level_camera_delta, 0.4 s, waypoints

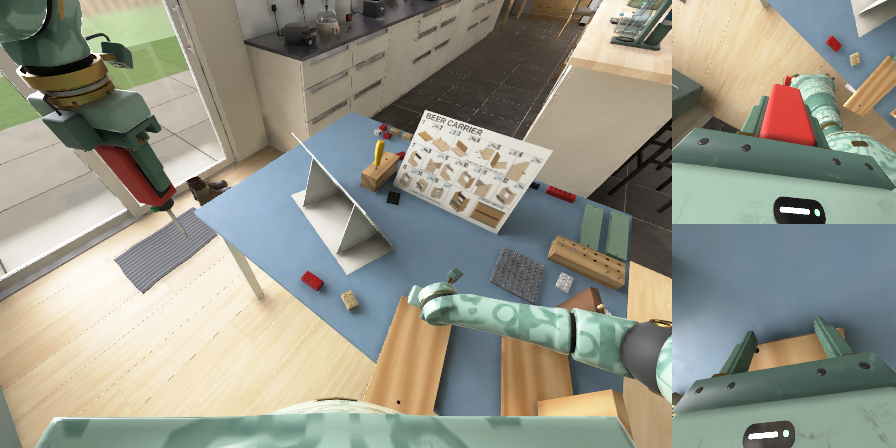R 257 689 285, 20 90 39, 89 0 -46, 80. L -283 243 292, -2 100 1, 97 2 -23, 42. Base. Head 0 50. Camera 711, 0 77 64, 100 0 0

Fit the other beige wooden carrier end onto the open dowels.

R487501475499500501500 L500499500500500500490
